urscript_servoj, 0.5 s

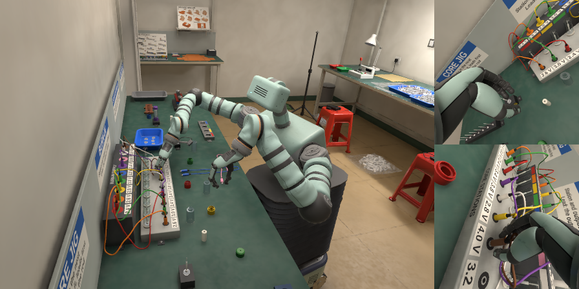R joints 112 79 -86 113 83 -56 34, 634 -190 63, 27 -22 -94, 69 73 3, 19, tips 13 24 105, 20 55 105, 5 55 105. L joints 91 68 -17 108 126 -141 98, 578 250 238, 0 0 -100, -100 7 0, 21, tips 13 -22 105, 20 -56 106, 5 -56 106. Torso joints 71. Base. Camera 965 901 747, -44 -78 -45, -88 47 5
servoj([1.9556, 1.3702, -1.5017, 1.9640, 1.4514, -0.9710, 0.5917]) # right
rq_move(195) # right
set_thumb([0.013, 0.024, 0.105]) # right
set_index([0.020, 0.055, 0.105]) # right
set_middle([0.005, 0.055, 0.105]) # right
servoj([1.5840, 1.1898, -0.3017, 1.8794, 2.2009, -2.4646, 1.7114]) # left
rq_move(187) # left
set_thumb([0.013, -0.022, 0.105]) # left
set_index([0.020, -0.056, 0.106]) # left
set_middle([0.005, -0.056, 0.106]) # left
set_torso([0.071])
set_base([0.000, 0.000, 0.0000])

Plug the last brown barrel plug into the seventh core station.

servoj([1.9868, 1.3727, -1.4901, 1.9584, 1.5051, -1.0019, 0.5787]) # right
rq_move(194) # right
set_index([0.020, 0.056, 0.105]) # right
rq_move(186) # left
set_thumb([0.012, -0.021, 0.105]) # left
set_index([0.020, -0.057, 0.105]) # left
